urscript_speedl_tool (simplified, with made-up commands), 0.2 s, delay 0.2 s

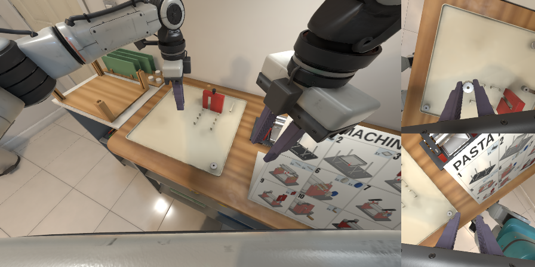R 136 255 158, 0 100 0, 33 0 -94, 37. L -73 339 395, 0 100 -1, -2 1 100, 24. Base. Camera 485, 0 80 61, 100 0 0

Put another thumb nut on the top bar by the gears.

right: speedl(in_tool([0.000, 0.000, 0.000, 0.00, 0.00, 0.00]), a=5)
right: rq_move(182)
left: speedl(in_tool([-0.021, 0.035, -0.032, 0.00, 0.01, -0.17]), a=5)
left: rq_move(253)
set_base([0.000, 0.000, 0.00])
